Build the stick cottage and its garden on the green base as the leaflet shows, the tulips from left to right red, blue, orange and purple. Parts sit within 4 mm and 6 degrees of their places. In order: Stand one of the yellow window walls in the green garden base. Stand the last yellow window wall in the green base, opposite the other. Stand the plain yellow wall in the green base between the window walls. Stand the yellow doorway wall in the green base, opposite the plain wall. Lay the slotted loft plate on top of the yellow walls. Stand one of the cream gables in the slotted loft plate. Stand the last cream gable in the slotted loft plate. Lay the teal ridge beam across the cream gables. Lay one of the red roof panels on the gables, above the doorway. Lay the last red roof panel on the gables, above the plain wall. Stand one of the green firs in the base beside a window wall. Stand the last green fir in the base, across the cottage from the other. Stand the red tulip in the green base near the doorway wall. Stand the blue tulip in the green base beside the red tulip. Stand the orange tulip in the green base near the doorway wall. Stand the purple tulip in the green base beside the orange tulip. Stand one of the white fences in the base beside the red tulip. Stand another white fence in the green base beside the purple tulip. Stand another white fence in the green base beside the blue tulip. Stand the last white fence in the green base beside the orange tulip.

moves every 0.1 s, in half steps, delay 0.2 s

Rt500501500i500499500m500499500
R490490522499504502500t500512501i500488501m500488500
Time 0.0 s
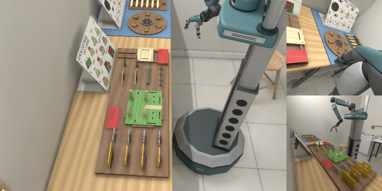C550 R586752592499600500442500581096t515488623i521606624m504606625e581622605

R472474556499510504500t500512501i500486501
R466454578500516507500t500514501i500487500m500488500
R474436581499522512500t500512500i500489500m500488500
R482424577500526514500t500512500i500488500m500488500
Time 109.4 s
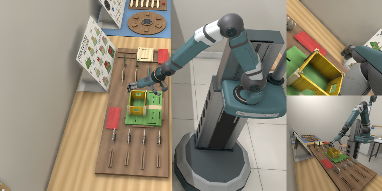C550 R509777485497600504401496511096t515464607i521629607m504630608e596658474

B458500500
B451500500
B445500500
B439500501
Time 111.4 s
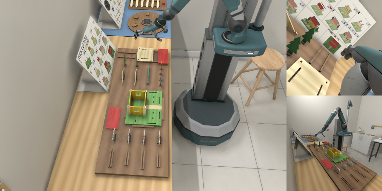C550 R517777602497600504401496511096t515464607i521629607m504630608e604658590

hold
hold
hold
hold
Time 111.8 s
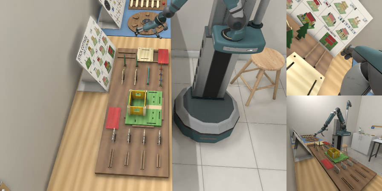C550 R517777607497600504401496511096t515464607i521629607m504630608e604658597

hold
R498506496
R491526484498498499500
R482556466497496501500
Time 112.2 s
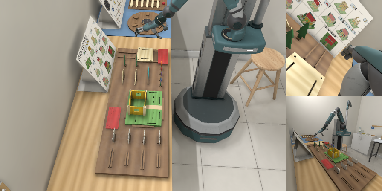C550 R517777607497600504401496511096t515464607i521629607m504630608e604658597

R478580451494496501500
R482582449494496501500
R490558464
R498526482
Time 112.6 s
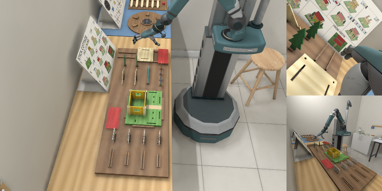C550 R514787601497600502400497509096t515464606i521629607m505630608e596663596

hold
R499500497500500500500
R499500497
hold
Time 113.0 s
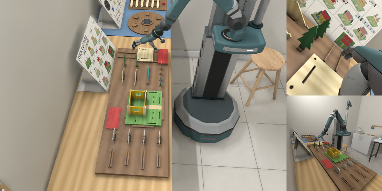C550 R513795596496600500400496507096t515464606i521629607m505630608e590668594

hold
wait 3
R502520504t500507506i500490509m500489509
R502540508t500512510i500488510m500488510
R500550507i500489508m500489508
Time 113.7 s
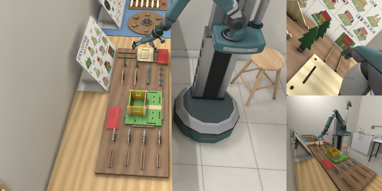C550 R513795596497600500400497507096t515464606i521629607m505630608e590668594

R499544504t500507505
R502526501t500498499i500499501m499500500
Rt500495497i500500501m500500501
R500500500t500499499
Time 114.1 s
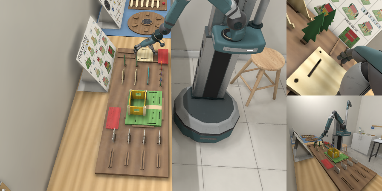C550 R513803597497600501400497507096t515475616i521617617m505618618e585674595

Rt500503501
Rt500504502m500499500
Rt500502500i500498501m500498500
Rt493502501i501498501m500496501
Rt494508503i501495502m499496501
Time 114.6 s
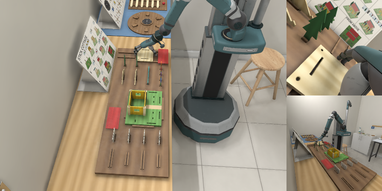C550 R513805597497600501400497508096t515476616i521617618m504617619e584675595

Rt495508504m499496502
Rt494509504i500496502m500496502
Rt493509503
Rt491507501i500497501m500496501
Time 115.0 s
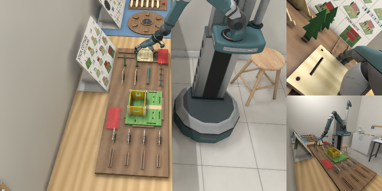C550 R513805597497600501400497508096t509483619i522612620m504613620e584675595

Rt491507500i500496501m500496501
Rt494508501m500495501
Rt499508502
Rt503508503
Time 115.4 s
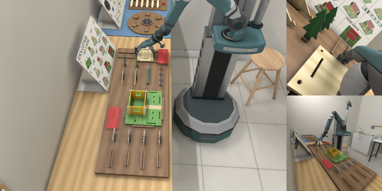C550 R513805597497600501400496508096t499488620i522610621m504611621e584675595

R500500500500500500500t504507503
Ri499497502m499496501
hold
hold
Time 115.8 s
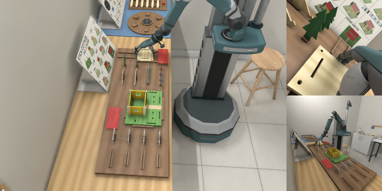C550 R513805597496600501400496508096t499488620i522610621m504611621e584675595

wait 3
R500500500
R500498500
R500488500
R499474502
R496450499
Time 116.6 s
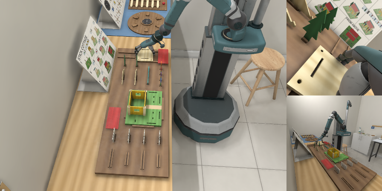C550 R513804597497600501400496507096t500488621i521611621m503611622e584674595

R488422499
R482402498
R479396495500498500500
R483418496
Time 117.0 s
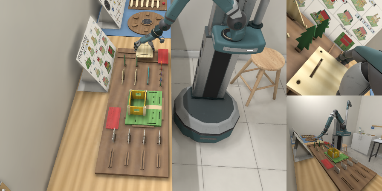C550 R511792597496600501400496507096t500488621i521611621m503611622e590668595

R491458499
hold
hold
hold
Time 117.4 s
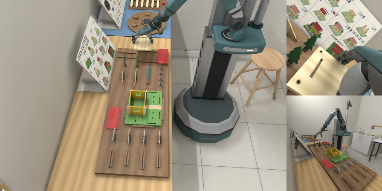C550 R509778597496600501400496507096t500488621i521611621m503611622e598661594

hold
hold
B505500500
B513500500
B523500500
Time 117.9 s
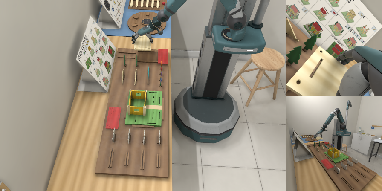C550 R509779597496600501400496507096t500488621i521611621m503611622e598661594

B533500500
B542500500
B550500501
B557500501
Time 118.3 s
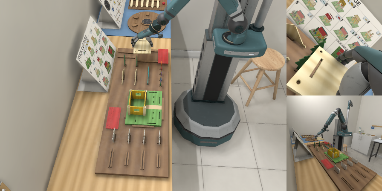C550 R508779586496600500400496507096t500488621i521611621m503611622e598661585

B563500501
B567500501
B570500501
B572500500
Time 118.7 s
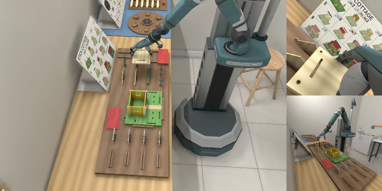C550 R507779561496600501400496506096t500488621i521611621m503611622e596661562

B572500500
B571500501
R500498500 B569500501
B565500501
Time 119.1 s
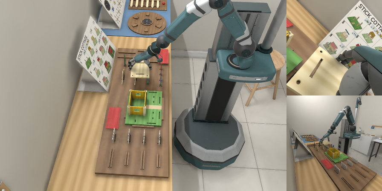C550 R505779531496600501400496506096t500488621i521611621m503611622e594661533

B560500501
B553500501
B545500500
B537500500
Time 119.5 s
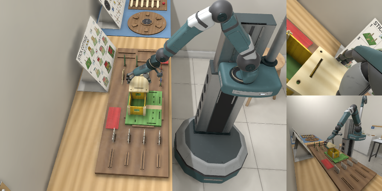C550 R503779504496600501400496506096t500488621i521611621m503611622e593661505

B528500500
B518500500
B508500500
hold
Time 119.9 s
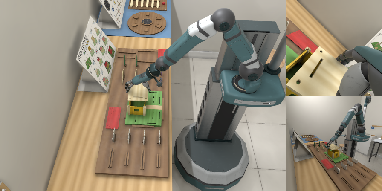C550 R503779490496600501400496506096t500488621i521611621m503611622e592661489

hold
hold
hold
B501500500
